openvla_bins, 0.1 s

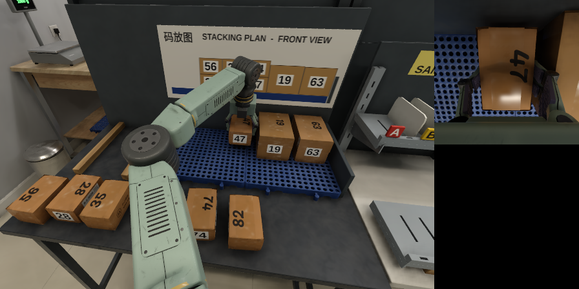R 91 -63 790, 4 61 79, 99 9 -12, 82. Base. Head -1 38. Camera 1352, 0 -79 -61

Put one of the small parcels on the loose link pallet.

128 128 129 128 128 128 170 128 128 128 128 128
